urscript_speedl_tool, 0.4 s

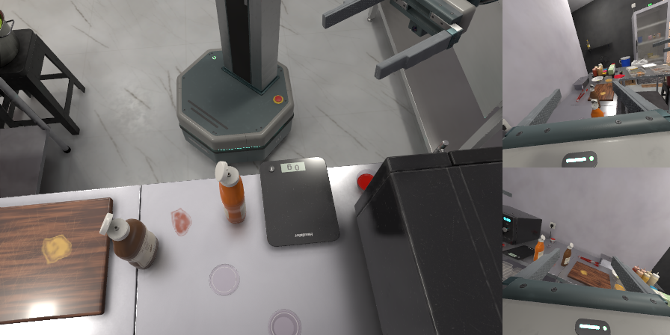R -494 462 677, 25 7 -97, -95 -20 -26, 128. L 151 429 422, -88 7 -47, -46 12 88, 128. Camera 1650, -2 90 44, 100 3 0

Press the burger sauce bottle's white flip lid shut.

speedl(in_tool([0.000, 0.000, -0.001, 0.00, 0.00, 0.00]), a=5) # right
rq_move(0) # right
speedl(in_tool([-0.018, 0.005, 0.054, 0.09, -0.11, -0.06]), a=5) # left
rq_move(82) # left
